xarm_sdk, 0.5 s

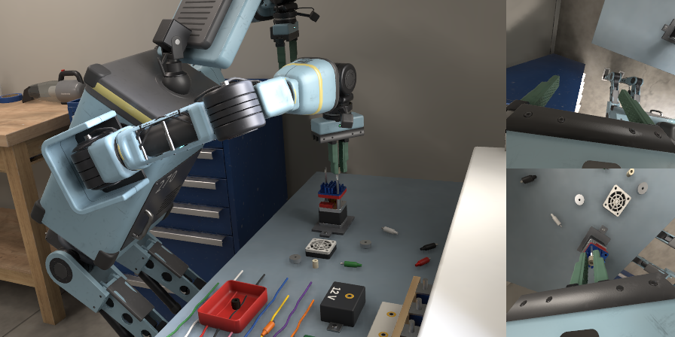R 531 25 163, 0 0 -100, -78 -63 0, 11. L 309 417 342, 0 0 -100, 0 -100 0, 110. Base. Camera 783 -1174 599, -34 88 -33, 94 33 -9
right.set_servo_cartesian([531.1, 25.1, 162.9, 179.9, 0.1, -50.9])
right.set_gripper_position(87)
left.set_servo_cartesian([308.6, 416.5, 342.0, -179.9, -0.1, 0.0])
left.set_gripper_position(850)
base.move(0.0, 0.0, 0.0)

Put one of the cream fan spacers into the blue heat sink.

right.set_servo_cartesian([530.4, 24.2, 149.0, 179.9, 0.1, -50.8])
right.set_gripper_position(60)
left.set_servo_cartesian([308.6, 416.6, 342.0, -179.9, -0.1, 0.0])
base.move(0.0, -0.1, 0.0)
